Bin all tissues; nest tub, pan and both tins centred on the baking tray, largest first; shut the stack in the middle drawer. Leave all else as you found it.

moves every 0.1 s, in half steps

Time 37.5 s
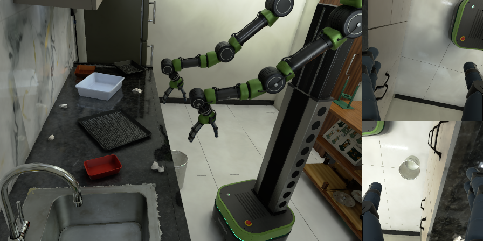C530 R510687636500600500407500463126t500425646i512574647m488574647e576602638 L550687537500600500593500537126t500575645i512426647m488426647e615601537

R504496499t500501500i500499500m500499500 L504498499t500499500i500501500m500501500
R475484510497510509500t500509500i500491500m500491500 L477480506505496505500t500491500i500509500m500509500
R434462529493524521500t500512500i500488500m500488500 L434452517511490514500t500488500i500512500m500512500
R395440548490540534500t500511499i500489499m500489499 L395422526518482523500t500489500i500511500m500511500
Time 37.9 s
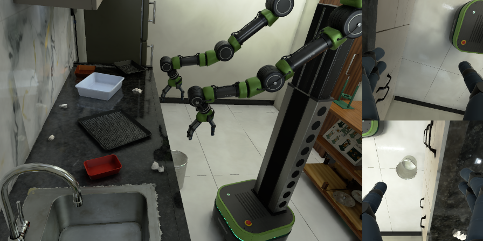C530 R505684638494600498405494470111t500435646i512563647m488563647e574601639 L544683539496600503592502539112t500565646i512436647m488436647e613600536

R378424559487548543500t500510499i500490499m500490499 L378404533521478531500t500489500i500511500m500511500
R379410565487552545500t500511500i500489500m500489500 L380392532520476535500t500489500i500511500m500511500
R388398570487554545500t500512500i500488500m500488500 L388382531519476541500t500489500i500511500m500511500
R402386571487554545500t500512500i500488500m500488500 L401368525518478546500t500489500i500511500m500511500
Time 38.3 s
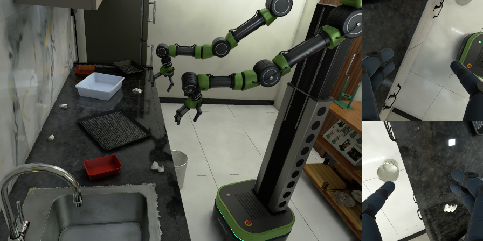C530 R484670649470595497405470499084t500449645i512550647m488550647e571598646 L523666545476596512584514552085t500552646i512449647m488449647e607594535

R417376571487554545500t500506500i500496500m500496500 L414358521517478550500t500489500i500511500m500511500
R429368573487550543500t500508500i500494500m500494500 L428350516513480551500t500497500i500503500m500503500
R439362571488548538500t500504500 L440344514509482551500t500487498i500510499m500510499
R447358572488544537500t500507500i500494500m500494500 L447340509506484550500t500499500i500501500m500501500
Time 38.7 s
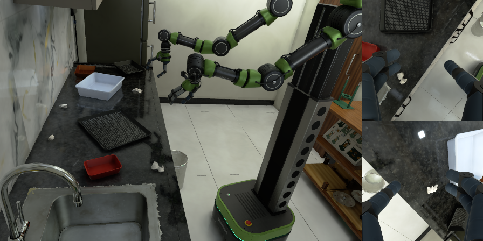C530 R471649661448586503418450528069t500457645i512543647m488543647e572598652 L510642548449585514571532562064t500540645i512459647m488459647e612598536

R451356571490542534500t500518498i500486499m500486499 L450340506504486546500t500488498i500510499m500510499
R453354571489538532500t500505500i500496500m500496500 L450338502503488540500t500502500i500499500m500499500
R453354571491534528500t500495500i500502500m500502500 L449338498502492534500
R451354569490530526500 L442338496502494526500
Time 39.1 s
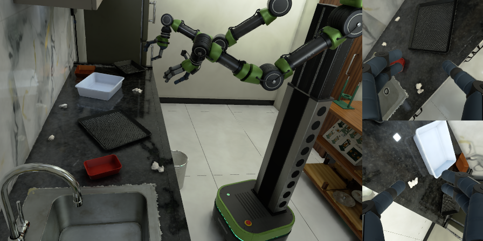C530 R463625673436576511436439547059t500462645i512538646m488538646e570596658 L501615548431571512559545567063t500540645i512460646m488460646e611598536

R447354568491526522500i500504500m500504500 L438340494501496520500
R440356565491522520500 L446372495
R434358564491518518500 L469420497501498508500
R444386552492514513500
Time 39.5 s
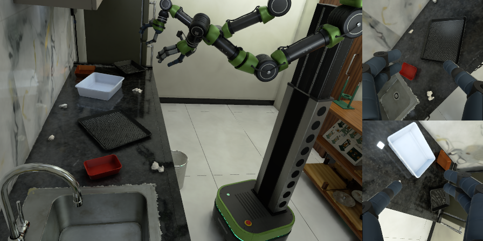C530 R452603684430569515449436557065t500458645i512541646m488541646e563585664 L492597548426567511555549568065t500541645i512459646m488459646e603588535

R467428532495508509500
R490466512
hold
L504498497
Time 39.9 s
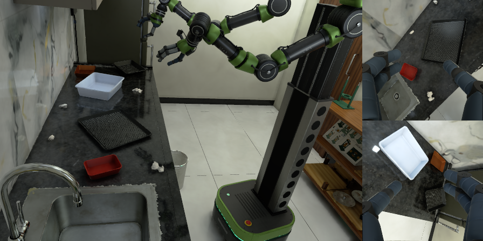C530 R449597687428568516452435559065t500458645i512541646m488541646e559578667 L493596548426566511554549568065t500541645i512459646m488459646e603588535

hold
hold
hold
R506496497 L506498499
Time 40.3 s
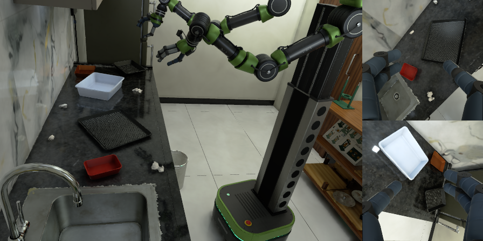C530 R449597687428568516452435559065t500458645i512541646m488541646e559578667 L492596548426566511554549568065t500541645i512459646m488459646e603588535

R508496497
hold
hold
hold
hold
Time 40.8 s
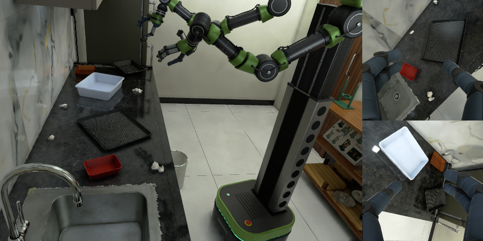C530 R450596687428568516452435559065t500458645i512541646m488541646e559579666 L493596548426566511554549568065t500541645i512459646m488459646e603588535

R535500458506488511500t500505500i500495500m500495500
R567502416510474525500
R597506378514466532500t500505500i500495500m500495500
R607504366514464536500t500505500i500495500m500495500
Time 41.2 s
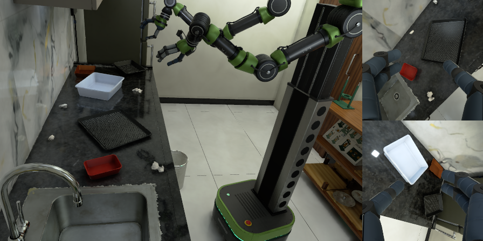C530 R456597677421560511453428551057t500463645i512536646m488536646e567592661 L492596548426566511554549568065t500541645i512459646m488459646e603588535

R611506362514466532500t500501500i500499500m500499500
R611508364513468528500t500507499i500494499m500494499
R609510366512474524500t500502500i500497500m500497500
R608510368510478521500t500506499i500495499m500495499
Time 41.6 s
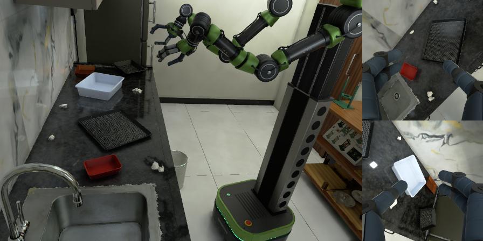C530 R473598655411546500458417537047t500468645i512532646m488532646e585609652 L493596547426566511554549568065t500541645i512459646m488459646e603588535

R610510368509482515500t500499501i500500501m500500501
R610510370506484511500
R612510370506486509500
R612512370505486507500
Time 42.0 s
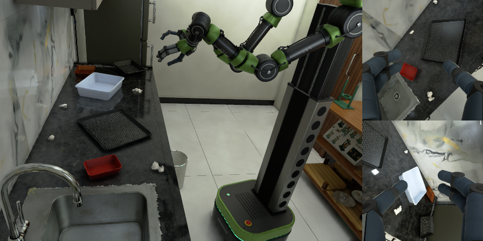C530 R488600636408539495461413531047t500467646i512532647m488532647e601619643 L492596548426566511554549568065t500541645i512459646m488459646e603588535

R612512370505486507500
R612512372505486507500
R610510372505484507500
R610510372506482509500
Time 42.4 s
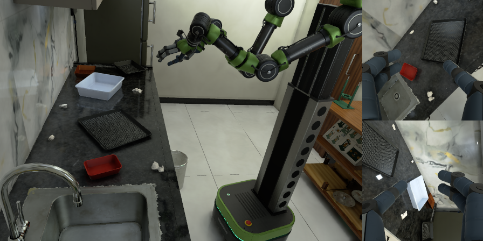C530 R507602612407535488463410524048t500467646i512532647m488532647e616623639 L493596548426566511554549568065t500541645i512459646m488459646e603588535

R608510370504480510500
R603510377504480511500
R576506412501484508500
hold
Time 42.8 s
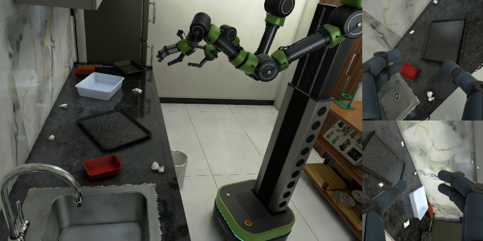C530 R523604592407531480466408518048t500467646i512532647m488532647e628625639 L493596547426566511554549568065t500541645i512459646m488459646e603588535

R517500483
hold
hold
hold
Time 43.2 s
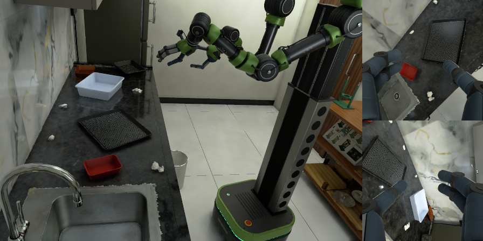C530 R525604590407530478466408518048t500467646i512532647m488532647e629625639 L493596548426566511554549568065t500541645i512459646m488459646e603588535

B502498502
B507494508
B515488516
B523481525
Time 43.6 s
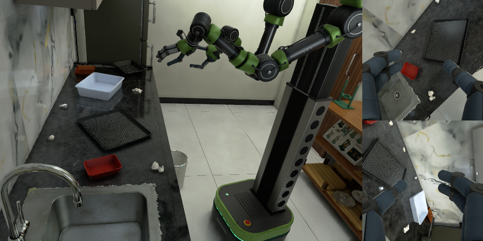C530 R524603588408530476466408517048t500467646i512532647m488532647e625625639 L492595545425566510553549569065t500541645i512459646m488459646e601588535

R490504504500500500500 L492502501 B531474534
R490504504 B538468541
B544464547
B549461552
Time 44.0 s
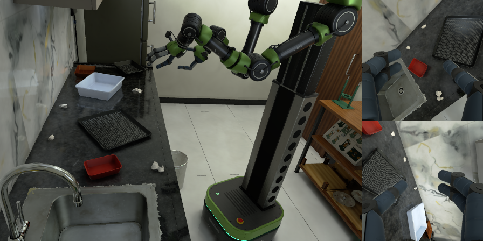C530 R506604576411530466464408513048t500467646i512532647m488532647e602625638 L479596530425566501544549575065t500541645i512459646m488459646e590587532

B553459557
B556457560
B557456561
B556456560
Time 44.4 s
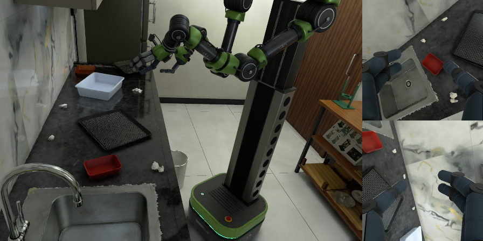C530 R485604555418530451462408507048t500467646i512532647m488532647e569625633 L466596505426566489531549581065t500541645i512459646m488459646e575587526

B555457559
B552458556
B548461552
B542466546
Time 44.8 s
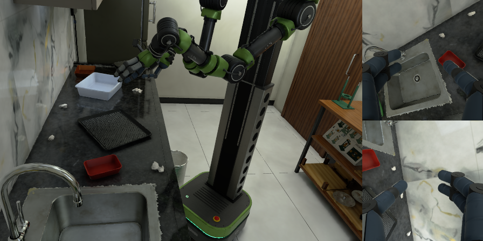C530 R467604532427530439461408501048t500467646i512532647m488532647e539625623 L457596480429566477518549585065t500541645i512459646m488459646e561588518

B537471540
B530476532
B522481524
B513488515
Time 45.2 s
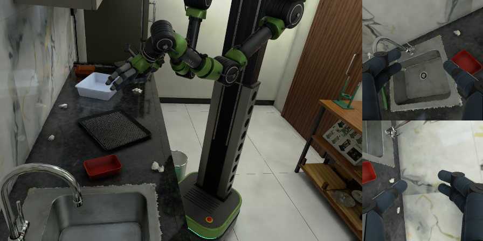C530 R459604518433530432461408497048t500467646i512532647m488532647e521625614 L454596464431566471510549587065t500541645i512459646m488459646e554588512

hold
hold
hold
hold
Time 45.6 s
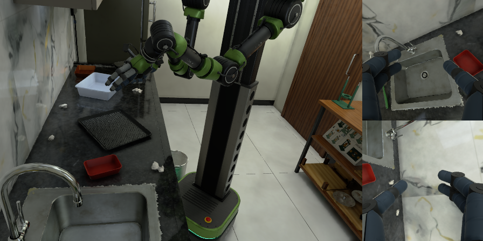C530 R459604516434530431462408497048t500467646i512532647m488532647e520625613 L455595463431566469508549587065t500541645i512459646m488459646e553588511

hold
hold
hold
hold
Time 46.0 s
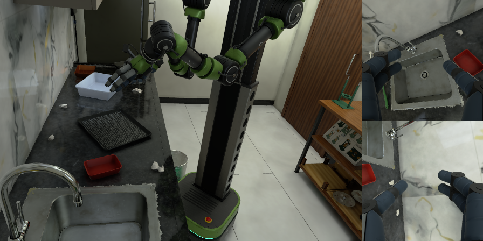C530 R458604515434530431462408496048t500467646i512532647m488532647e519625613 L454596462432566469508549587065t500541645i512459646m488459646e553587511

hold
hold
hold
hold
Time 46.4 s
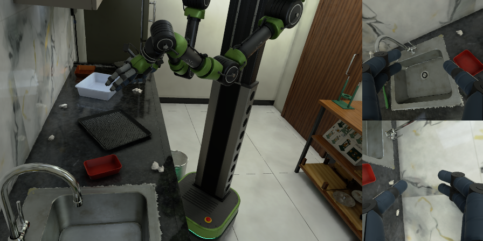C530 R459604515434530431462408496048t500467646i512532647m488532647e519625613 L454595462431566469508549587065t500541645i512459646m488459646e553588511

hold
hold
R502502502 L502502502
R503508504e500510498 L503508504e500508498
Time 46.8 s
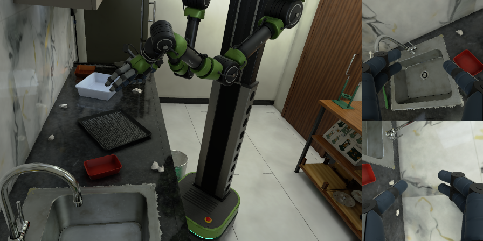C530 R458604515434530431462408496048t500467646i512532647m488532647e519625613 L454596462432566469508549587065t500541645i512459646m488459646e553588511

R505518503e500520498 L505516503e500518498
R504528501e497532496 L505526503e498528498
R502536502e497540494 L502536502e498536498
R502546500e497548494 L502546500e498544498
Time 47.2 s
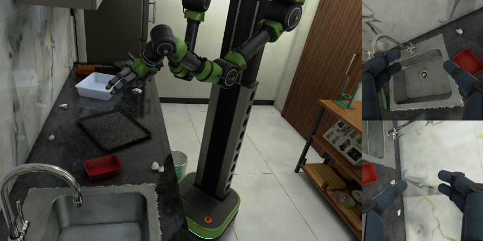C530 R459608515434530431462408496048t500467646i512532647m488532647e519629613 L454600462431566469508549587065t500541645i512459646m488459646e553592511

R502554502e500554498 L502556500e500552498
R502562502e500556502 L502562502e500556500
R502566502e503556506 L502566502e502558500
R502562502e501556504 L503562504e500556500
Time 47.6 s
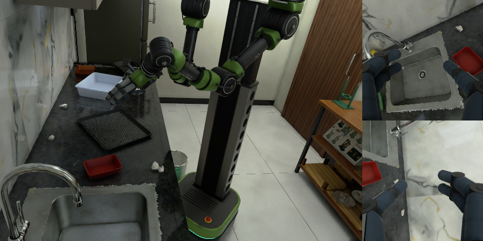C530 R458618515434530431462408496048t500467646i512532647m488532647e520638614 L454610462432566469508549587065t500541645i512459646m488459646e553601512

R502558502e500556500 L502556502e500554498
R502556502e500556498 L502556502e500554498
R502554502e497556496 L502552502e500552498
R502554502e497556496 L504554501e500554498
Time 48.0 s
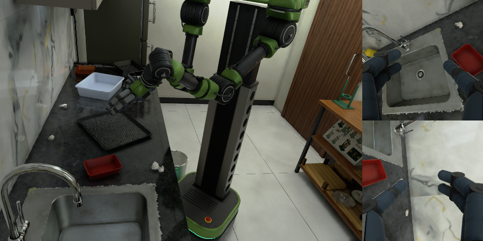C530 R459628515434530431462408496048t500467646i512532647m488532647e520647614 L454619462431566469508549587065t500541645i512459646m488459646e554610512

R502554502e497556496 L504554501e500554498
R502552502e497556496 L504554501e500554498
R502554502e499556496 L502554502e500554498
R502554502e497556496 L502554502e498552498
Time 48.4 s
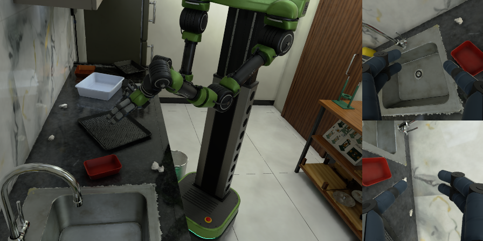C530 R459636515434530431462408496048t500467646i512532647m488532647e520656614 L454628462431566469508549587065t500541645i512459646m488459646e554619512

R502556502e500556498 L502556502e498554498
R502556502e499556496 L502554502e498554498
R502558502e500556498 L502556502e500554498
R502556502e499556496 L502554502e500554498
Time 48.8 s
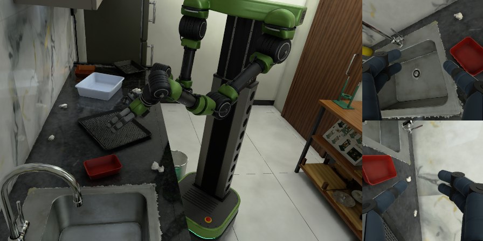C530 R458646515434530431462408496048t500467646i512532647m488532647e520666614 L454638462431566469508549587065t500541645i512459646m488459646e554628512

R502554500e497556496 L502554502e498554498
R502554500e497556496 L502554502e500554498
R502552500e497556496 L502554502e500554498
R502552502e497556496 L502552502e498552498
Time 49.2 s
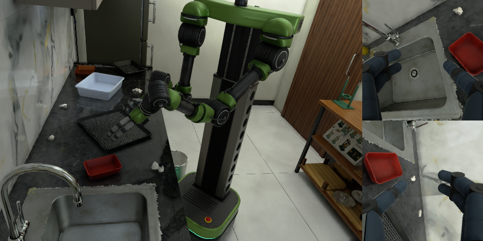C530 R458655515434530431462408496048t500467646i512532647m488532647e520675614 L454647462431566469508549587065t500541645i512459646m488459646e554638512

R502554502e500556498 L502554502e500554498
R502552502e497556496 L502552502e498552498
R502554502e500556498 L502554502e500554498
R502554502e500556498 L502554502e500554498
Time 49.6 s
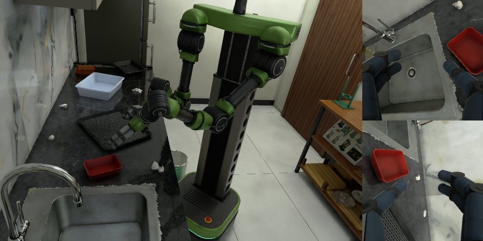C530 R458664515434530431462408496048t500467646i512532647m488532647e520684614 L454656462431566469508549587065t500541645i512459646m488459646e554646512

R502554502e500556498 L502554502e500554498
R502554502e499556496 L502552502e500552498
R502554502e500556498 L502554502e500554498
R502554502e500556498 L502554502e500554498
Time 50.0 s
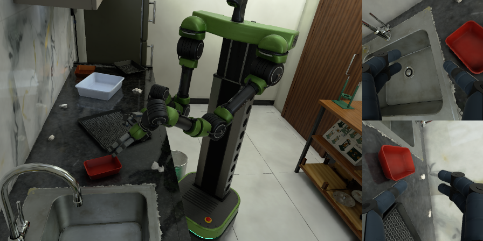C530 R459673515434530431462408496048t500467646i512532647m488532647e520693614 L454664462431566469508549587065t500541645i512459646m488459646e554655512

R502554502e500556498 L502554502e500554498
R502554502e499556496 L502554502e500554498
R502554500e497556496 L502554500e500554498
R502554500e497556496 L502554500e500554498
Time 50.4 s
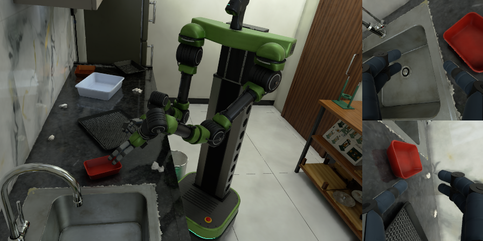C530 R459682515434530431462408496048t500467646i512532647m488532647e520702614 L454674462431566469508549587065t500541645i512459646m488459646e554665512

R502552500e497556494 L502550500e498552498
R502546502e497556492 L502544502e497550496
R502536502e494550491 L502536502e497544496
R502526502e497536492 L502526502e497532496
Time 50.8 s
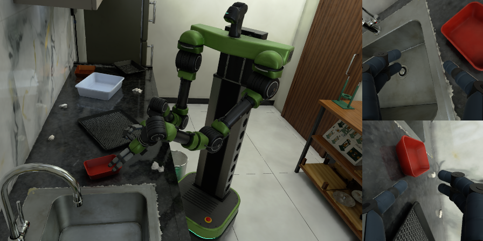C530 R459690515434530431462408496048t500467646i512532647m488532647e519711613 L454682462432566469508549587065t500541645i512459646m488459646e553673511

R502516502e497522494 L502516502e498518498
hold
hold
hold
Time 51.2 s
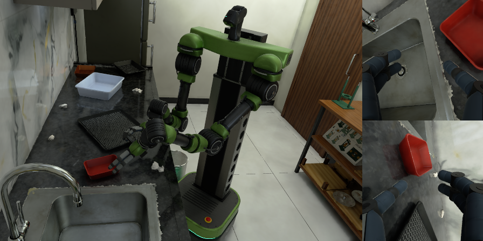C530 R459692515434530431462408496048t500467646i512532647m488532647e519714613 L454684462431566469508549587065t500541645i512459646m488459646e553676511

L504502501482520503500t500499500i500502500m500502500
L505502503465542506500t500496500i500503500m500503500
L509504505449560509500t500499500i500501500m500501500
L509502505444568507500
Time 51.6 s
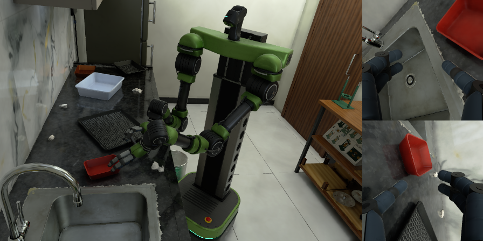C530 R459692515434530431462408496048t500467646i512532647m488532647e519714613 L455684463423558474524565572062t500539645i512461646m488461646e554677512

L511504506444570505500
L513502508446570503500
L516504511445572501500
L518502513447572499500
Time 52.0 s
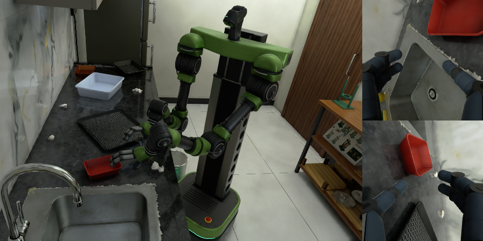C530 R459692515434530431462408496048t500467646i512532647m488532647e519714613 L456684464414550490544582536062t500540645i512461646m488461646e557680512

L523502514447572497500
L525500516448572495500
L530502519448574493500
L532500523450574490500
